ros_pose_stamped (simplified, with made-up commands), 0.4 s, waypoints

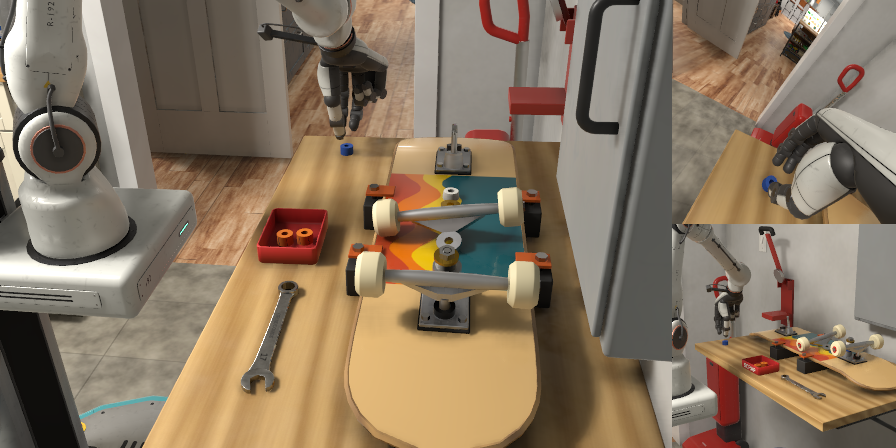R 435 356 60, -1 1 -100, 18 98 0, 24, tips 21 43 176, 34 89 178, 9 89 178, -14 57 94, -30 55 84. Base. Camera 647 -903 573, -16 85 -50, 99 16 -4
pose: {position: {x: 0.4345, y: 0.3560, z: 0.0603}, orientation: {x: -0.090, y: -0.996, z: -0.002, w: 0.004}}
gripper: {position: 0.0243}
thumb: {thumb_x: 0.0212, thumb_y: 0.0432, thumb_z: 0.1763}
index: {index_x: 0.0341, index_y: 0.0888, index_z: 0.1782}
middle: {middle_x: 0.0091, middle_y: 0.0888, middle_z: 0.1783}
ring: {ring_x: -0.0138, ring_y: 0.0570, ring_z: 0.0939}
little: {little_x: -0.0299, little_y: 0.0552, little_z: 0.0843}
base: {forward: 0.0000, left: 0.0000, turn_left: 0.000}

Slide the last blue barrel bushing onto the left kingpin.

pose: {position: {x: 0.4380, y: 0.3534, z: 0.0209}, orientation: {x: -0.089, y: -0.996, z: -0.003, w: 0.004}}
gripper: {position: 0.0338}
thumb: {thumb_x: 0.0212, thumb_y: 0.0392, thumb_z: 0.1772}
index: {index_x: 0.0341, index_y: 0.0938, index_z: 0.1782}
middle: {middle_x: 0.0091, middle_y: 0.0939, middle_z: 0.1782}
ring: {ring_x: -0.0138, ring_y: 0.0571, ring_z: 0.0940}
little: {little_x: -0.0295, little_y: 0.0551, little_z: 0.0842}
